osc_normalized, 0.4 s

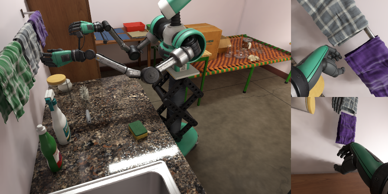R 668 -185 477, 88 -40 -26, 48 80 37, 32, tips 15 23 124, 21 70 125, 4 70 125, -12 71 122, -28 73 109. L 803 123 479, 71 -70 0, -70 -71 0, 32, tips 15 -24 124, 21 -70 125, 4 -70 126, -12 -71 122, -27 -73 109. Base. Camera 602 1133 826, -25 -78 -57, -95 31 -1

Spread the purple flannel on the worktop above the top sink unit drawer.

[0.002, 0.064, -0.039, 0.446, 0.077, 0.006, 0.34, 0.000, 0.000, 0.000, 0.000, 0.000, 0.000, 0.000, 0.000, 0.000, 0.000, 0.000, 0.000, 0.000, 0.000, 0.000, 0.000, 0.000, 0.000, 0.000, 0.000, 0.000, 0.34, 0.000, 0.000, 0.000, 0.000, 0.000, 0.000, 0.000, 0.000, 0.000, 0.000, 0.000, 0.000, 0.000, 0.000, 0.000, 0.000, 0.000, 0.000]
